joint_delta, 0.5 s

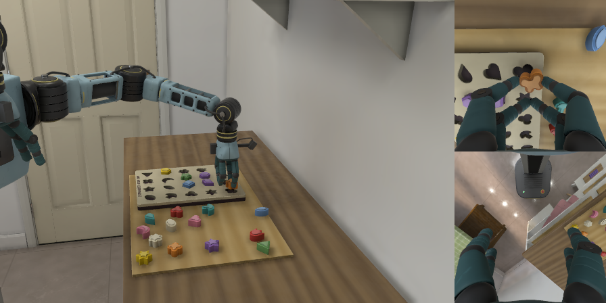R joints 120 28 -80 119 125 -97 6, 282 -37 1220, 0 0 -100, 0 100 0, 112, tips 19 -66 131, 19 66 131, -19 66 131, -19 -66 131. L joints 87 91 -99 81 -88 78 -59, 382 592 970, 0 0 -100, 65 -76 0, 30, tips 19 23 131, 19 -23 131, -19 -6 127, -19 8 127. Torso joints 769. Base. Camera 943 -433 1513, -45 82 -36, 88 48 2

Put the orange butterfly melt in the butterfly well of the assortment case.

L482501491471510477393485t500491498i500515496m500502499r500499499 B500500500
